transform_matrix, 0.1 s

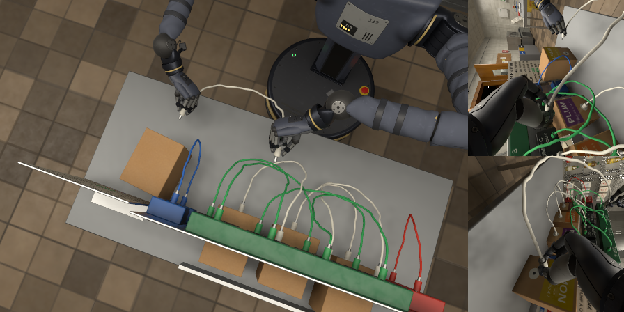R 535 -377 111, 71 4 -71, -6 100 0, 4, tips 16 33 124, 16 60 125, 7 45 63, -10 42 56, -22 42 51. L 543 -34 300, 69 12 -71, -17 99 0, 4, tips 16 -33 124, 16 -59 125, 7 -45 63, -10 -43 56, -22 -41 51. Base. Camera 759 -31 1345, -13 -10 -99, -49 87 -2
right matrix: -0.706 -0.059 0.705 0.535 -0.039 0.998 0.044 -0.377 -0.707 0.003 -0.708 0.111; gripper: 0.004; thumb: 0.016 0.033 0.124; index: 0.016 0.060 0.125; middle: 0.007 0.045 0.063; ring: -0.010 0.042 0.056; little: -0.022 0.042 0.051
left matrix: -0.701 -0.166 0.693 0.543 -0.118 0.986 0.117 -0.034 -0.703 0.000 -0.711 0.300; gripper: 0.004; thumb: 0.016 -0.033 0.124; index: 0.016 -0.059 0.125; middle: 0.007 -0.045 0.063; ring: -0.010 -0.043 0.056; little: -0.022 -0.041 0.051
base: 0.000 0.000 0.000

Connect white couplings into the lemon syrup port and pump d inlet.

right matrix: -0.707 -0.059 0.705 0.541 -0.040 0.998 0.044 -0.376 -0.707 0.003 -0.708 0.108; gripper: 0.000; thumb: 0.018 0.059 0.113; index: 0.021 0.033 0.113; middle: 0.007 0.044 0.063; ring: -0.011 0.042 0.056; little: -0.022 0.042 0.050
left matrix: -0.702 -0.165 0.693 0.564 -0.118 0.986 0.116 -0.034 -0.703 0.000 -0.711 0.303; gripper: 0.000; thumb: 0.020 -0.061 0.113; index: 0.021 -0.033 0.112; ring: -0.010 -0.043 0.055; little: -0.021 -0.041 0.051
